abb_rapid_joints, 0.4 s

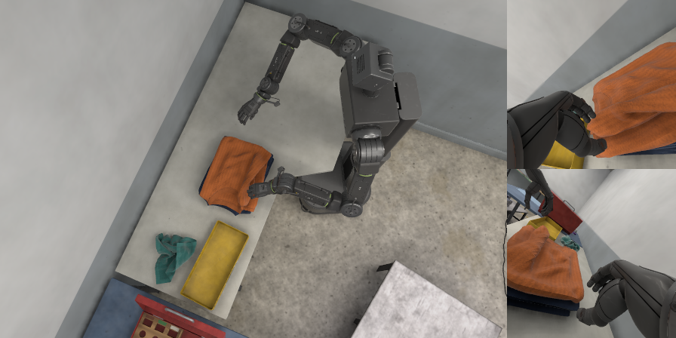R joints 56 50 -92 104 5 -21 64, 522 -97 981, 28 24 -93, 71 60 37, 37, tips 12 15 104, 18 64 105, 3 64 105, -10 64 102, -24 66 91. L joints 0 29 -11 114 12 -61 23, 497 248 971, 17 0 -99, -99 1 -17, 36, tips 13 -15 104, 17 -63 105, 3 -64 105, -11 -64 102, -23 -66 91. Torso joints 890. Base. Camera 488 690 2825, 1 -28 -96, -100 6 -3
T_ROB_R: MoveAbsJ [56.0,49.7,-91.7,103.8,5.1,-20.7,64.3], vmax, fine, tool0;
T_ROB_R: g_MoveTo 36.6;
T_ROB_R: Set_thumb [12.1,14.7,104.2];
T_ROB_R: Set_index [17.6,63.7,105.5];
T_ROB_R: Set_middle [3.3,64.0,105.3];
T_ROB_R: Set_ring [-10.3,64.1,101.9];
T_ROB_R: Set_little [-23.6,66.0,91.5];
T_ROB_L: MoveAbsJ [-0.4,28.9,-11.3,113.7,12.1,-61.3,23.0], vmax, fine, tool0;
T_ROB_L: g_MoveTo 36.3;
T_ROB_L: Set_thumb [12.9,-14.7,104.5];
T_ROB_L: Set_index [17.5,-63.3,105.1];
T_ROB_L: Set_middle [3.3,-63.8,105.3];
T_ROB_L: Set_ring [-10.6,-63.9,102.2];
T_ROB_L: Set_little [-23.5,-65.9,91.4];
Set_torso [889.8];
Set_base [0.0,0.0,0.0];

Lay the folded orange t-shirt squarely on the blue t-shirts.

T_ROB_R: g_MoveTo 36.7;
T_ROB_R: Set_thumb [12.1,14.5,104.2];
T_ROB_R: Set_index [17.7,64.0,105.1];
T_ROB_R: Set_middle [3.6,64.2,104.8];
T_ROB_R: Set_ring [-10.3,63.4,101.8];
T_ROB_R: Set_little [-23.5,66.1,91.5];
T_ROB_L: MoveAbsJ [1.1,34.9,-10.1,107.2,22.9,-53.6,16.2], vmax, fine, tool0;
T_ROB_L: g_MoveTo 36.7;
T_ROB_L: Set_thumb [12.8,-14.3,104.4];
T_ROB_L: Set_ring [-10.6,-64.0,102.2];
T_ROB_L: Set_little [-23.5,-65.8,91.4];
